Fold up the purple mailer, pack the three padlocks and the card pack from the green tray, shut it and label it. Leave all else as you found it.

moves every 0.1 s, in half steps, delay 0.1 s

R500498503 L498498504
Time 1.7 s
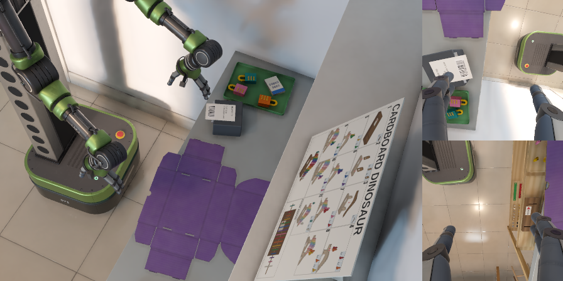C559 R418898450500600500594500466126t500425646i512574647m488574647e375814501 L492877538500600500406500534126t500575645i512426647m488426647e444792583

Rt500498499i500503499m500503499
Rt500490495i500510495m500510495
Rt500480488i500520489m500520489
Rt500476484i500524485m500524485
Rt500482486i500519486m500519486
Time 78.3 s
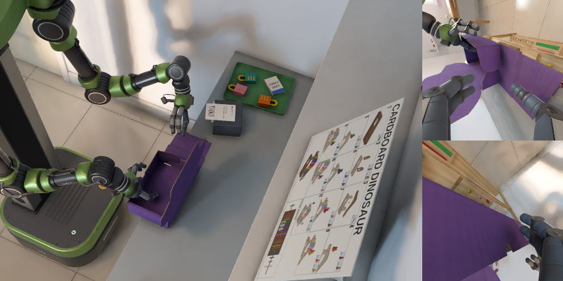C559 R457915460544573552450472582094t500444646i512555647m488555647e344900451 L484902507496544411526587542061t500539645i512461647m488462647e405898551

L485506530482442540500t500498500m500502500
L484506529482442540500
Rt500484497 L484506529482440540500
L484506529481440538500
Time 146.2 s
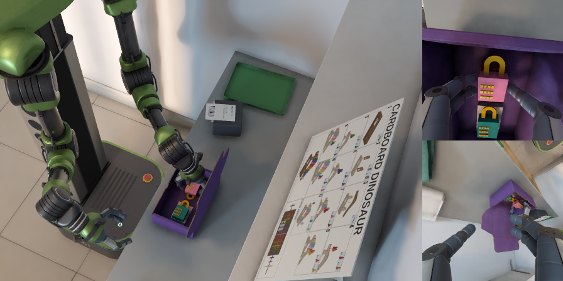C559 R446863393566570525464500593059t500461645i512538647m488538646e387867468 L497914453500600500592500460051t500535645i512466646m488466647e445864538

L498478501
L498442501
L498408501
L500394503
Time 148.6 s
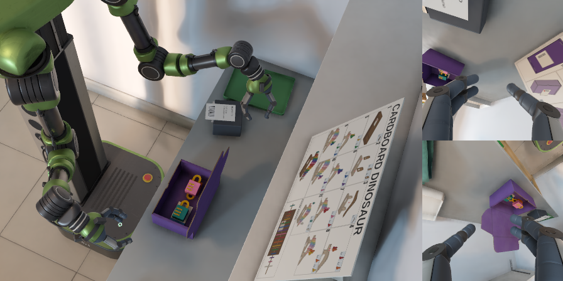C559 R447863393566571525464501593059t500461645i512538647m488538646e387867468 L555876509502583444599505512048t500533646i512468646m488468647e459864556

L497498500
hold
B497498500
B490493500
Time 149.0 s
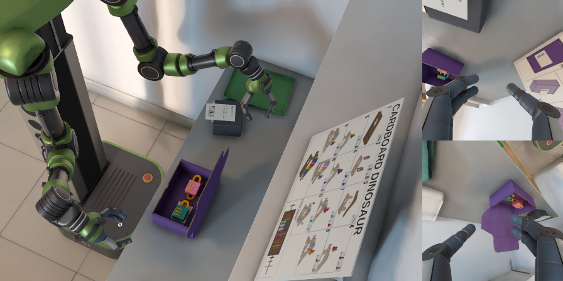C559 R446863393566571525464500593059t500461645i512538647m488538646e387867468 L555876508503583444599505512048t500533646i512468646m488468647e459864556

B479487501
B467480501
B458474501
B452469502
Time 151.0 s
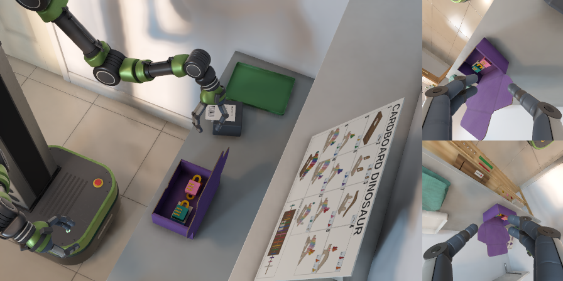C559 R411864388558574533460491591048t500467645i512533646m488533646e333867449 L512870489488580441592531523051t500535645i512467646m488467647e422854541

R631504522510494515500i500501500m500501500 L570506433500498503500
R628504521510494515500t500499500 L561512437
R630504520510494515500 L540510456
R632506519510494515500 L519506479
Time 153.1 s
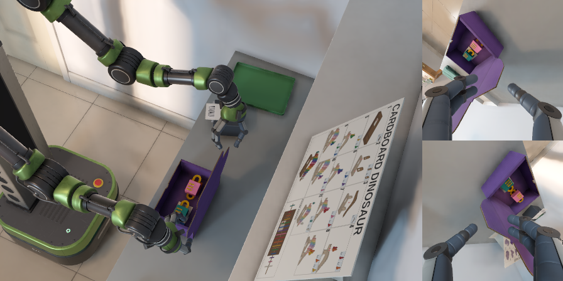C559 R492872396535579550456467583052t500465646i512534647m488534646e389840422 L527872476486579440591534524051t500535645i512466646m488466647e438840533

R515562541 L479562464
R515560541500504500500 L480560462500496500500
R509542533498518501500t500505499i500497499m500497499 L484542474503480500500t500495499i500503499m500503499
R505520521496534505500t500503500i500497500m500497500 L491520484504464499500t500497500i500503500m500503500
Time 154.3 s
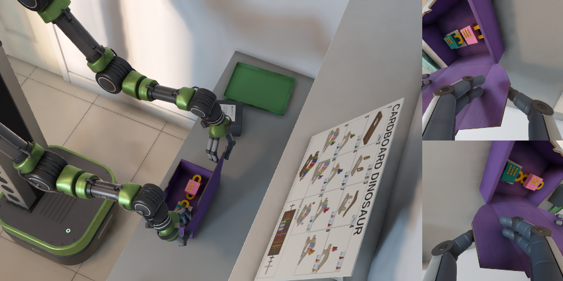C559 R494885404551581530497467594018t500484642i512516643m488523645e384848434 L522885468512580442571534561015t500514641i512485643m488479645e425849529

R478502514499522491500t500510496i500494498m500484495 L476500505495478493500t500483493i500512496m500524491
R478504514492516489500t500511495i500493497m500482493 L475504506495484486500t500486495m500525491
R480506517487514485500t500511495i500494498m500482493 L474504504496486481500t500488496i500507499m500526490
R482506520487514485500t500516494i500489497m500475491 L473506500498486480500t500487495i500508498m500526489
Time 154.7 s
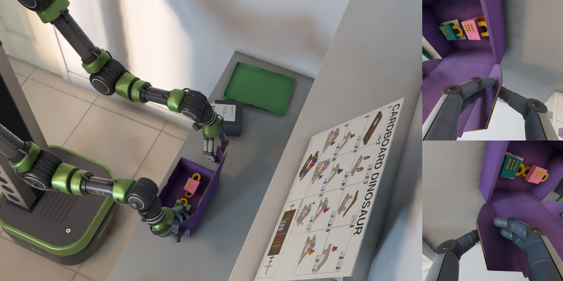C559 R492885406558578523506467594009t500489640i512510641m488520645e379852437 L519886469522578442565533568001t500507639i512496640m488482645e420852530

R485508523487514485500 L471508494499486481500t500486494i500509497m500526489
R490506527490514485500i500492498m500475491 L473508490498484484500t500485493i500510496m500525489
R495508528491516487500t500514494i500491496m500476490 L477508485497484485500t500484493i500511495
R500506527492516489500t500515493i500489495 L480508482497484485500i500513494m500522490
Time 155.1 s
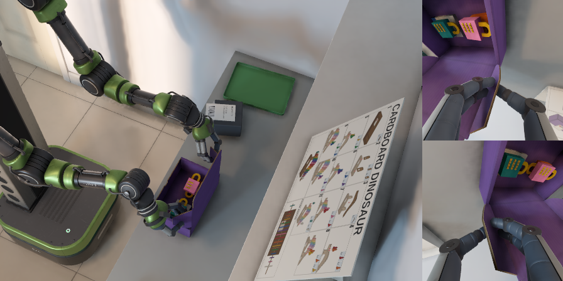C559 R489886410566574512512475596000t500493640i512504641m488514644e372857442 L515886469536574443563526574000t500507640i512496641m488488644e411857532

R504506526493516490500i500488494m500480491 L480506480498486487500t500483492i500514493
R504504526493514490500t500516493i500487494m500482492 L483506480498486487500i500515492
R506504525493516490500i500485493 L488504479496484488500i500516491m500518491
R506502523495518489500 L488502479495482489500i500518490m500516492
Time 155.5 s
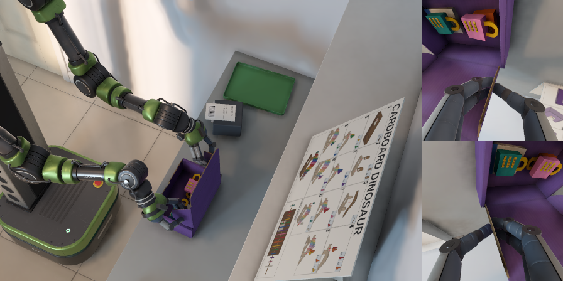C559 R489887414572570501520478596000t500493640i512506642m488509643e369859446 L512887466548569446557522579000t500507641i512495642m488492644e406859532

R506500518496516491500i500482490m500486493 L490500483496484491500
R505500514497512492500 L492500486497488495500t500483492i500519489m500514493
R503500510499506496500 L496500491498492497500
Ri500481488 Li500520487m500513493
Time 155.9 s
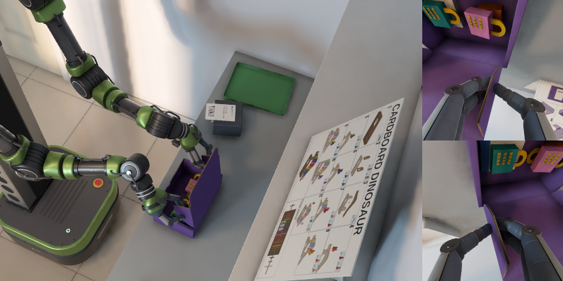C559 R490887416575565491528480594000t500493641i512506643m488507643e368860448 L511887464557565450550521584000t500508641i512494643m488494644e404860531

R502500506i500480488m500488494
hold
hold
R499502506498498497500 L495500496498502497500t500483492i500521486
R496504508497498492500t500516493i500479487m500489494 L492504499497502492500
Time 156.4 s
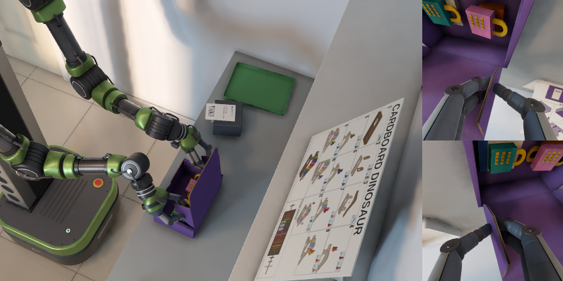C559 R490887416576565490530480593000t500493641i512506643m488507644e368860449 L511887463559564451548521585000t500508641i512494643m488494644e403860530

R490508510494500485500 L486510500494502485500
R487512512489500478500 L482514503489502478500i500522485m500512494
R485518513486498470500 L479518505487502472500
R483520514484498467500i500478485 L479522505485502469500
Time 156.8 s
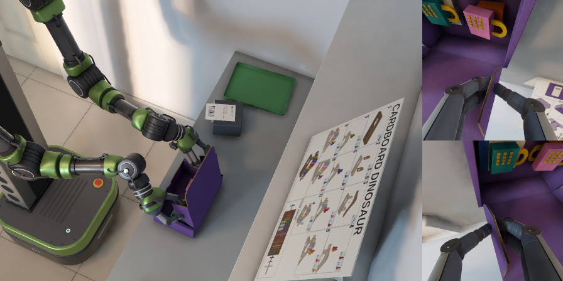C559 R489888417580558487529481594000t500493641i512506643m488507644e363862450 L509888464564558449549520585000t500508641i512494643m488494644e399862533

R482524513483498466500 L479526505484502464500
R483526510483498466500 L480528507483502463500t500484493i500523484
R483528507483498466500 L483530507483502463500
R483528507484498464500t500515494i500478485m500489495 L484532509483502466500
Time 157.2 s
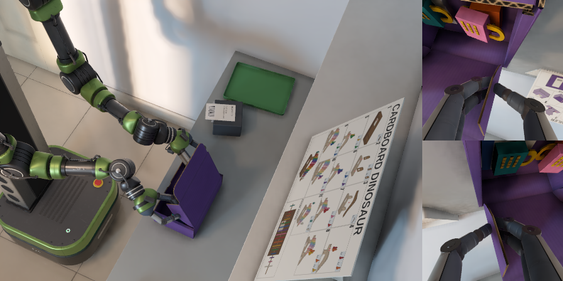C559 R485891418590539482525485596000t500492641i512506642m488507644e353865451 L506892466574538444553517583000t500508641i512494643m488494644e391865540

R485528506484498467500 L487532507485502469500
R489526505486498470500t500511495i500483489m500491496 L489528505487502472500
R493518505492498481500t500504498i500494497m500497498 L492520503492502481500
R498508504496498491500t500499499i500501500m500500499 Lt500484493i500523483m500512494
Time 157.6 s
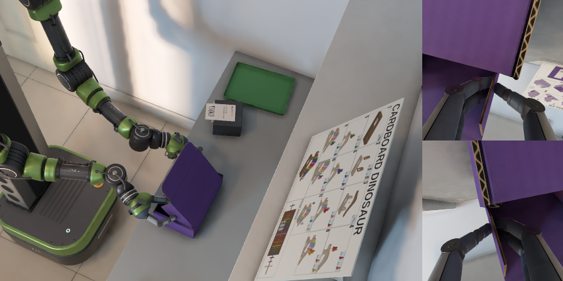C559 R483895419596518480522490597000t500492642i512506642m488508644e348866452 L504896467579517442557514581000t500508642i512495642m488493644e388866543

R500502503t500498500i500502500m500502500
Rt500497500i500503500m500503500
Rt500497500i500504500m500504500
hold
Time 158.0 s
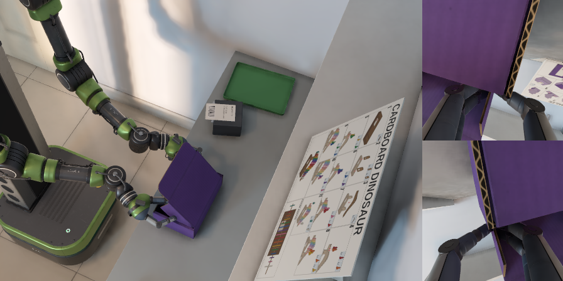C559 R482896419597514480521491597003t500489642i512508642m488510644e348866452 L504897468580513441558514581000t500508642i512495642m488493644e388866543

Rt500498500
Lt500485494i500523482m500512494
hold
hold
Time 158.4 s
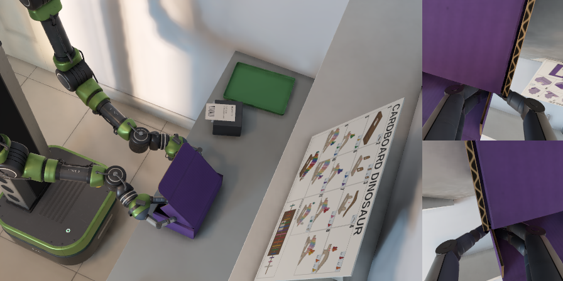C559 R482896419597514480521491597009t500486642i512511643m488513644e348866452 L504897468580513441558514581000t500508642i512495642m488493645e388866543

hold
R493498500t500494502i500506502m500507501
R470488502t500489503i500510503m500510502
R442474505498498501500t500489503i500510503
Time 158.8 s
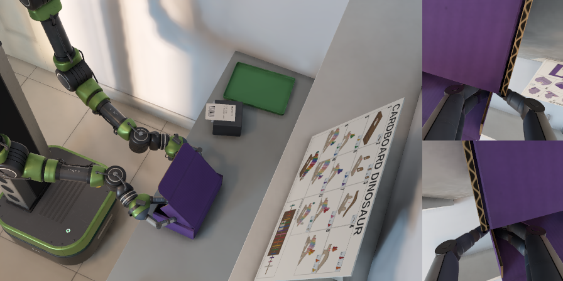C559 R482896419597514480521491597012t500485642i512512643m488514644e348866452 L504897468580513441558514581000t500508642i512496641m488493645e388866543

R426454504489494508500t500486502i500516502m500514501
R423436499478488518500t500485501i500518501m500517501
R428418492463480531500t500488500
R435402488450474541500i500509500
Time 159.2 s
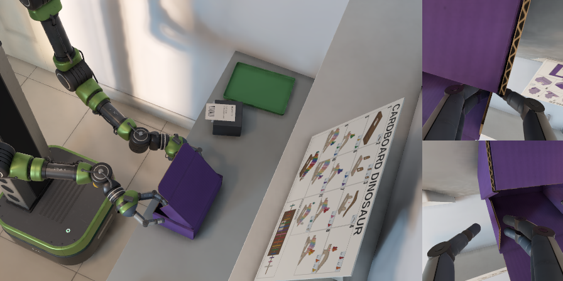C559 R471889420597518483518498598044t500468646i512529646m488530646e335867453 L504897468580513441558514580000t500508642i512496641m488493645e388866543

R449390490441470545500
R466384497435470544500
R495380511429474538500
R519380523424476532500
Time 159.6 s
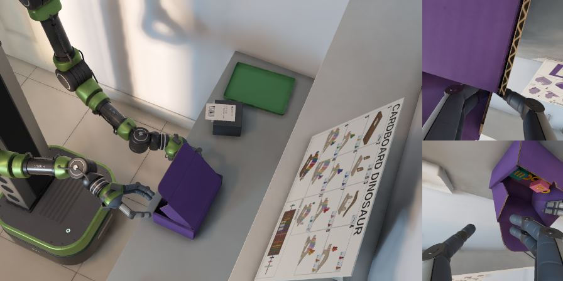C559 R461871418592539490497532595059t500461645i512538646m488537647e325867454 L504897468580513441558514580000t500508642i512496641m488493645e388866543

R540382535422478529500
R551392544424478525500
R561416555434480521500
R565444567447484516500 Lt500486494i500523482m500512494
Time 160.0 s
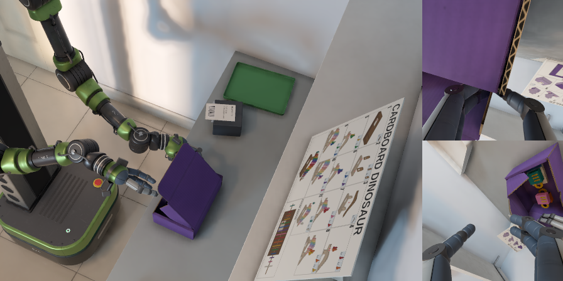C559 R468848425584550480473572564059t500461645i512538646m488538647e339867453 L504897468580513441558514580000t500508642i512496641m488493645e388866543

R570474580459486512500
R575494591467488509500
R577506597471488508500
R578510599471488508500
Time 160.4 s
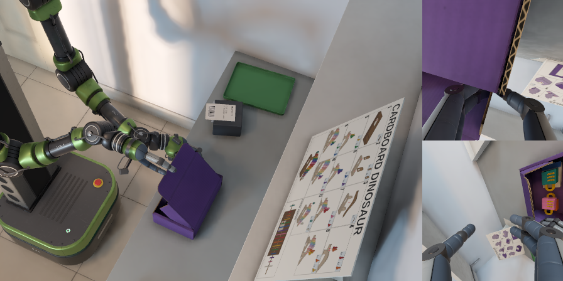C559 R480844437582551474463582543059t500461645i512538646m488538647e349866454 L504897468580513441558514581000t500508642i512496641m488493645e388866543

R577510597471488508500
R572510591474488509500
R548506564483492504500
R522502531
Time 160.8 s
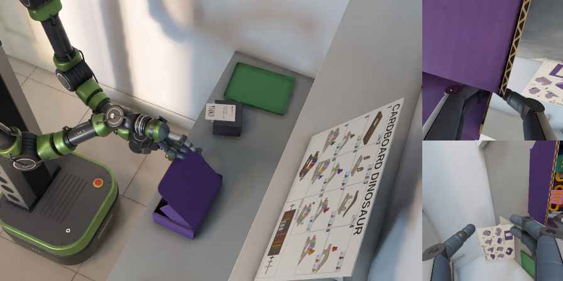C559 R494846454581550470456586525059t500461645i512538646m488538647e361862459 L504897468580513441558514580000t500508642i512496641m488493645e388866543

hold
R497498500500498500500
hold
hold
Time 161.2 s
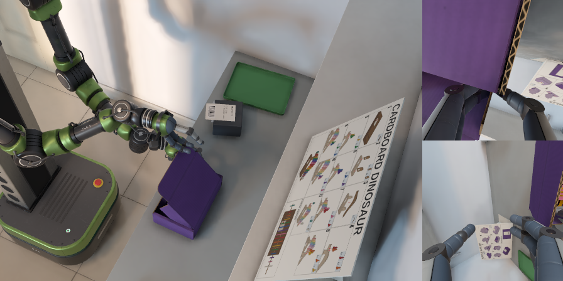C559 R497846458581550470455587522059t500461645i512538646m488538647e364861461 L504897468580513441558514580000t500508642i512496641m488492645e388866543

R488510501
R478522504
R471532504
R471532504
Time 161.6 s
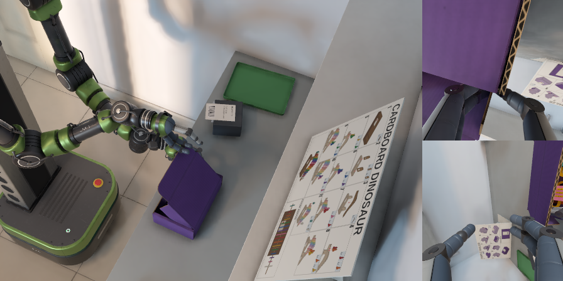C559 R495849459581550471455586521059t500461645i512538646m488538647e361862460 L504897468580513441558514580000t500508642i512496641m488492645e388866543

R476526505
R480518507t500499500i500501500m500501500
R485516506503500505500
R488518504505500511500t500497501i500505501m500503500 Lt500490497i500518487m500507497
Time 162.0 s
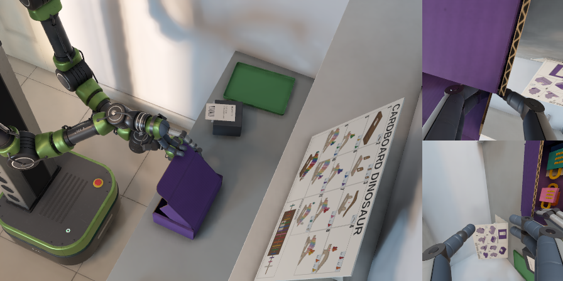C559 R491853460581550471454586521059t500461645i512536646m488538647e357863460 L504897468579513441558514580000t500508642i512496641m488492645e388866543

R490520503507500517500 Lt500492498i500515490m500504498
R492524503508500519500t500497500i500508500m500503500
R497528500512500523500i500508500
R500532497515500531500t500498500i500510500m500503500 Lt500490497i500518490m500508498
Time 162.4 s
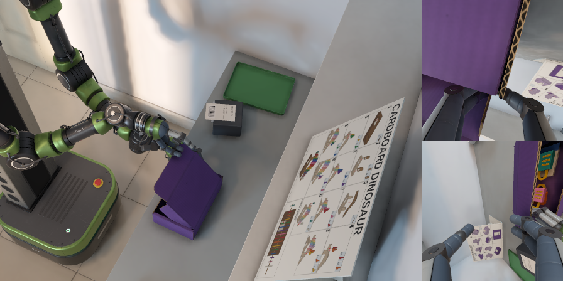C559 R490856460577558473447581525064t500458646i512538647m488540647e357863460 L504898468579513441558514580000t500508643i512495642m488491645e388866543

R505538497518500539500i500510500
R508546494521500546500t500503500i500502500m500498500
R510550493521502549500t500506499i500495499m500495499 Lt500488495i500521487m500511496
R511552495520504552500t500512498i500489499m500490499 Lt500485493i500523484m500513494
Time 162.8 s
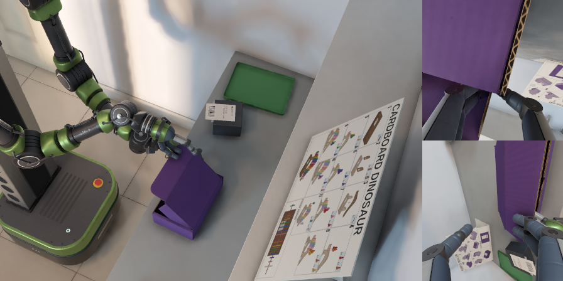C559 R491864460558579481428561534065t500458646i512540647m488541647e367860460 L504898467579513441558514580000t500508644i512495643m488491646e388866543

R515554494521504561500t500499500i500502500m500501500 Lt500489496i500519488m500509497
R520556490523504567500t500496500i500507501m500505501 Lm500508497
R522554489523504567500t500495501i500511502m500508502 Lt500487494i500520486m500509496
R521552488520502562500t500499500 Lt500489495i500517490m500508497
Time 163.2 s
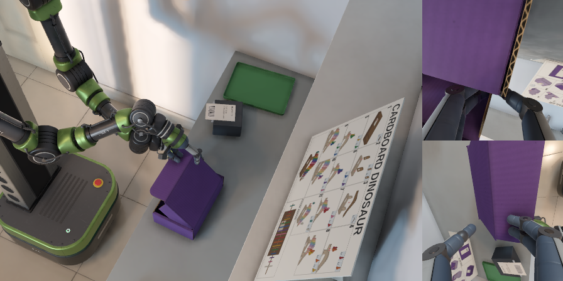C559 R493873459529595491414530541057t500461645i512534645m488536646e380853460 L504898467579513441558514580000t500509644i512495643m488492646e388866543

R517544490515500548500i500507502m500502500 Lt500496498i500506497m500503499
R511534492511500532500i500501501 Lt500501500i500499500m500499500
R505522494t500504500i500494500m500495500 Lt500502500i500498500m500498500
Rt500506500i500492500m500494500 L491496504t500503500i500497500m500497500
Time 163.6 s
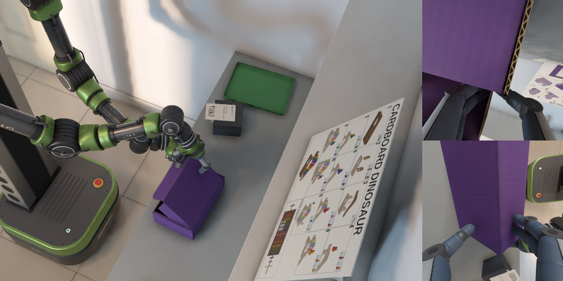C559 R496881458495600502410494543065t500460645i512542647m488541646e398839458 L504898467579513441558514580001t500510644i512494643m488491646e388866543

R500506497498500497500 L462500520t500504500i500496500m500496500
R500506497 L431500534t500507501i500491502m500491500
R500506497498500494500t500497500i500497500m500498500 L412502546t500507501i500491503m500490500
R499502498498502494500t500498500i500497500m500498500 L411498551m500493500
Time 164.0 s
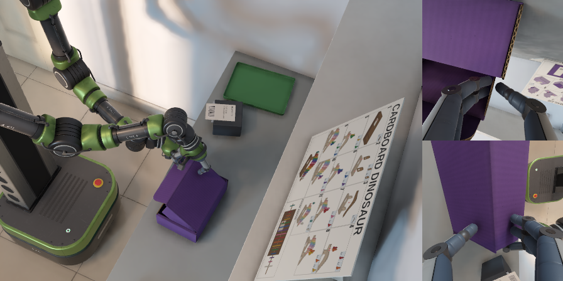C559 R496882458494600502410494543055t500465645i512538647m488537646e398839458 L499898470579513441558514581010t500515645i512489644m488486646e383867547

R499502498496502491500 L435486567i500496501m500498500
R500504497495500486500t500503500i500495500m500496500 L461474582
R503508498492500481500i500497500m500497500 L487462595t500501500m500501500
R505508497491500477500t500511498i500491499m500492499 L500458596
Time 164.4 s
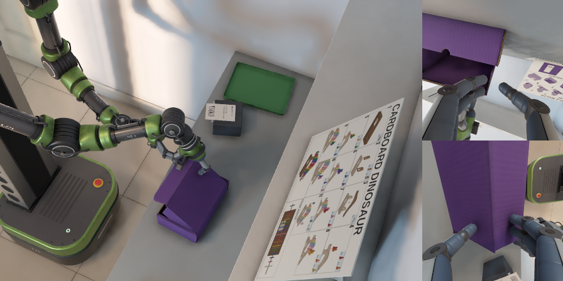C559 R496883458498600500410499544055t500464645i512537647m488536647e396841458 L487895482579514441558514580021t500519645i512482646m488480646e370867559

R505508497490500475500t500521495i500484497m500484497 L502468568
R502504496491500477500t500523493i500480496m500482496
R502504496494500485500t500518494i500482496m500485496
Rt500505499i500491498m500495499
